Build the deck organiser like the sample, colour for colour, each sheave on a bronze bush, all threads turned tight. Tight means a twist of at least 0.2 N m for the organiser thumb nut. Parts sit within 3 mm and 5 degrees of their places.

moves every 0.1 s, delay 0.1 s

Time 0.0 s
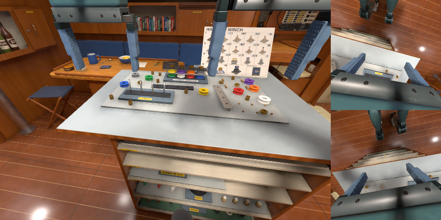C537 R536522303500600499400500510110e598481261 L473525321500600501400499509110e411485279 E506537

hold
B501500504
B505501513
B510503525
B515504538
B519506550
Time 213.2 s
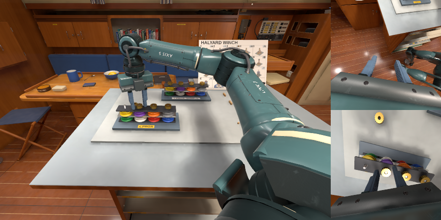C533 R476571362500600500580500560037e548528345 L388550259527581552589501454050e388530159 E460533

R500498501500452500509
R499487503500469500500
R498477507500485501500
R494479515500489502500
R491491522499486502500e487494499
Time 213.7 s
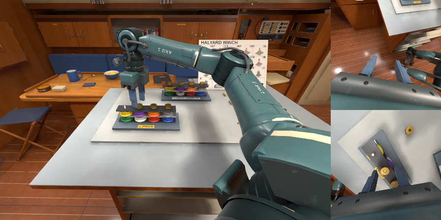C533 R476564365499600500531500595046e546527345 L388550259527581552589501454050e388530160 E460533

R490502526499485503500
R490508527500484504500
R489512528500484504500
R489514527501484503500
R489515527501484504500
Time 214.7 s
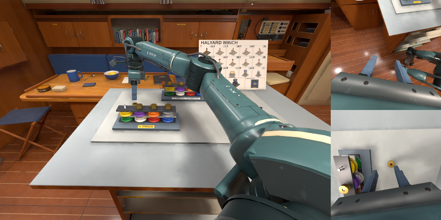C533 R464577392488599495474502597046e524534344 L388550259527581552589501454050e388530159 E460533

R498513505
hold
R500500500501500500500
hold
hold
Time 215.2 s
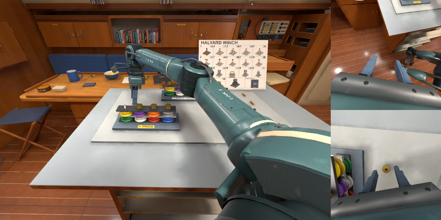C533 R464582394487599496470500595046e524535344 L388550259527581552589501454050e388530159 E460533

R500505500
R500511501
R501515501
R501513500
R500509500
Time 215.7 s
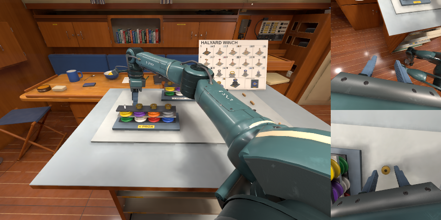C533 R464587394487599496470500595046e525538344 L388550259527581552589501454050e388530159 E460533

R500505500
hold
hold
R500499500500500500460
R499500500500500500460
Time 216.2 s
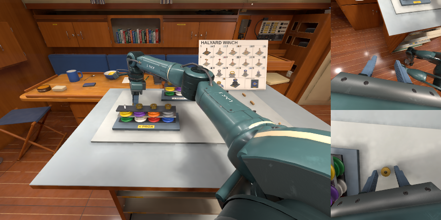C533 R464589394487599496470500595046e525538344 L388550259527581552589501454050e388530159 E460533

R499500500500500500460
R500501500500500500463
hold
hold
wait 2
R500487495500499499500
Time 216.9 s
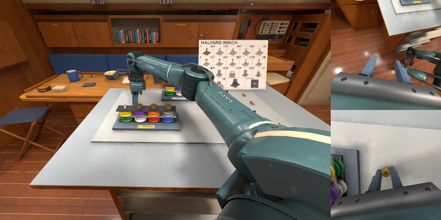C533 R464589394487599496470500595025e525538344 L388550259527581552589501454050e388530159 E460533

R500473488500497499500
R498466476500494500500
R498467466500492500500
R498469461499491500500
R498469459499491500500
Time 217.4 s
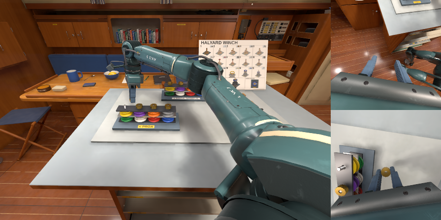C533 R463574383488599495461500592025e533532345 L388550259527581552589501454050e388530159 E460533

R497470458499490500500
R498475461499491500500
R498489470499493501500
R498503480499495501500
R499507489
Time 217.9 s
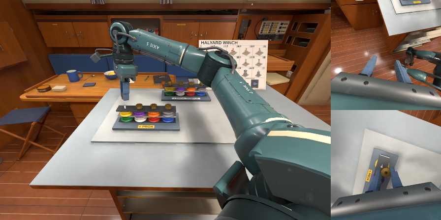C533 R463563365489599493449500586025e538528345 L388550259527581552589501454050e388530160 E460533

hold
hold
hold
R500503500
R500507500500500499500
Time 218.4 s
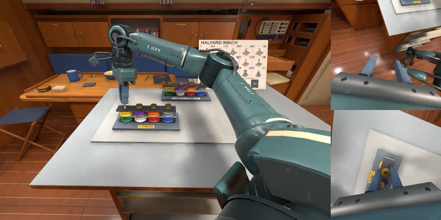C533 R462565362488599492447501585025e539529345 L388550259527581552589501454050e388530159 E460533

R501509501
R500508500
R500506500
R500504500
R500503500
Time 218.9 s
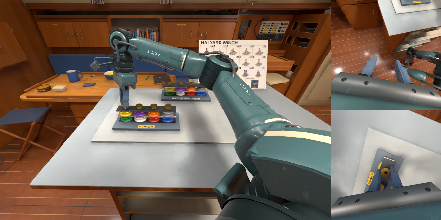C533 R462569362489599492447501585025e539531346 L388550259527581552589501454050e388530159 E460533

R500503500
hold
hold
R501501500500500500512
hold
hold
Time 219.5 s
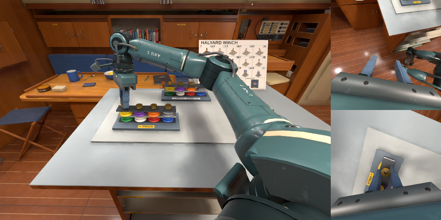C533 R462570362489599492447501585026e539531346 L388550259527581552589501454050e388530159 E460533

hold
hold
R500500500502500497500
R500500500504500494500e492490498
R500500500505500492500
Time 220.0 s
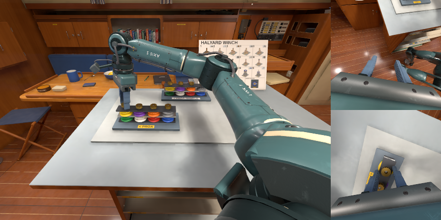C533 R463570362492600494447501585037e538531346 L388550259527581552589501454050e388530159 E460533

R500499500505499492500
R500500500503494495500
R500500500501493499463
R501500501500515500500
R500500500500540500500
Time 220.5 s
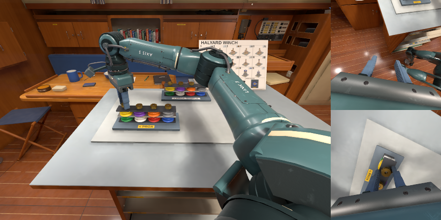C533 R463570363501600500450501587026e534528345 L388550259527581552589501454050e388530159 E460533

R500500499500551500500
R500500500500554500500
R500500500500554500500
R500500500500554500500
R500500500500555500500
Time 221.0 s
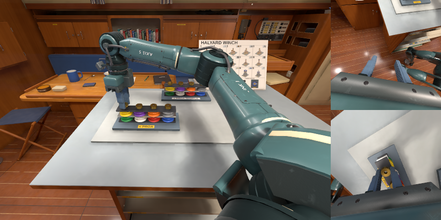C533 R463570362501600500535500594025e534527345 L388550259527581552589501454050e388530159 E460533

R500500500500554500500
R500500500500554500500
R500500500500555500500e500494499
R501500501500555500500
R501500501500554500500
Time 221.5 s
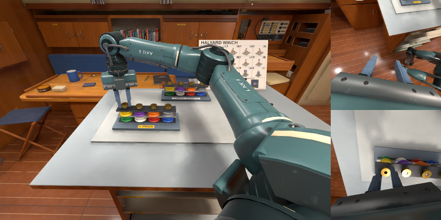C533 R463570362500600499599500510025e535525344 L388550259527581552589501454050e388530159 E460533

R501500501500554499500
R501500501500554499500
R501500501500555500500
R501500501500555500500
R502500500500555499500
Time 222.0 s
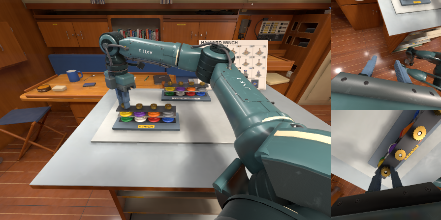C533 R462570362500600500562500421025e535524344 L388550259527581552589501454050e388530159 E460533

R502500500500551499500
R502500500500532499500
R502500500500512499500
Re500496499
hold
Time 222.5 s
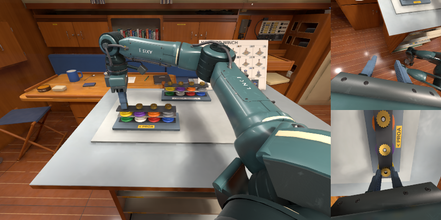C533 R462570362500600500517500401025e535524344 L388550259527581552589501454050e388530159 E460533

hold
R502500500500499499513
hold
hold
hold
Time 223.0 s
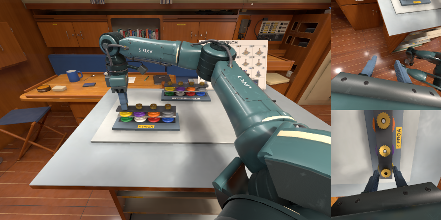C533 R463570362501600500518500402038e535523344 L388550259527581552589501454050e388530159 E460533

hold
R500501496
R501503493500500501500
R508503496
R515501498
R515500493
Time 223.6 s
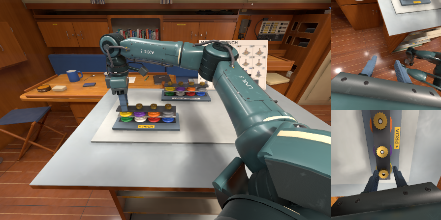C533 R464571361500600500518500402038e537523344 L388550259527581552589501454050e388530159 E460533

R511500485
R504500480
R496500480
R489500486
R482499491
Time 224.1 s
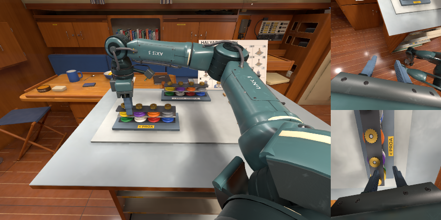C533 R469571355501600500517500401038e542523344 L388550259527581552589501454050e388530159 E460533

R479499496
R480499501
R484499508
R488499515
R496499520
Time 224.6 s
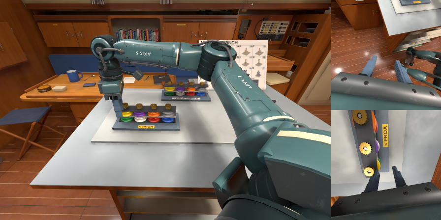C533 R459571353500600499518499402037e533523344 L388550259527581552589501454050e388530160 E460533

R503499520
R512499516
R519499511
R522499504
R519499499
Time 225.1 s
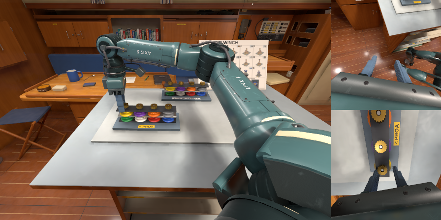C533 R463571361500600500518500402038e537524344 L388550259527581552589501454050e388530159 E460533

R515499493
R511499486500500499500
R504499481
R497499480
R489499485
